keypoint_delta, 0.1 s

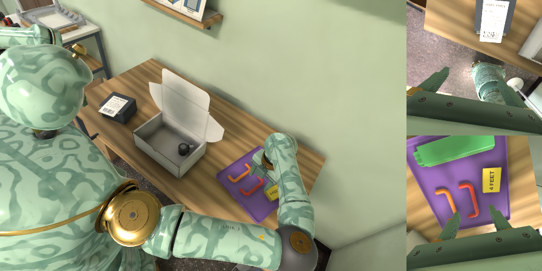R 282 696 382, 1 100 0, 61 0 -79, 64. L -419 569 612, 0 100 0, 87 0 -49, 110. Base. Camera 779, 8 77 64, 99 -11 0

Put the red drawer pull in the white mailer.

R501514500513499485490499515 L500500500 B500500500
